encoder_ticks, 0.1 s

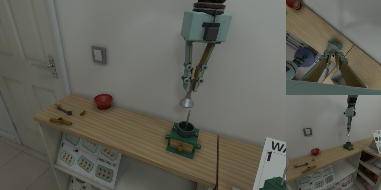R joints 24 32 92 1 57 -54, 759 -320 1140, 0 2 -100, 48 -88 -1, 16. Torso joints 144. Camera 177 -356 1395, 82 31 -49, 38 -92 5
2322,2410,3092,2061,2693,1438,16,144

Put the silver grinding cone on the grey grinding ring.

2331,2415,3094,2048,2683,1441,0,144
